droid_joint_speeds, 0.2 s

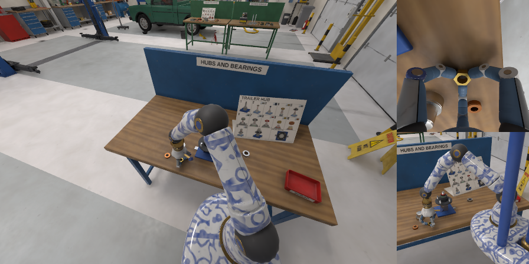R joints -28 48 13 99 -17 35 -65, 440 294 1, 0 0 -100, -44 90 0, 26, tips 0 -22 132, 19 9 131, -18 10 132. Torso joints 577. Base. Camera 19 156 759, 67 4 -75, 6 -100 0

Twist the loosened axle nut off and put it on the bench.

[0.04, -0.14, 0.05, 0.03, 0.03, 0.12, -0.02, 0.74, 0.000, -0.030, 0.006, 0.024, 0.020, 0.006, -0.035, 0.020, 0.001, 0.000, 0.000, 0.000, 0.00]
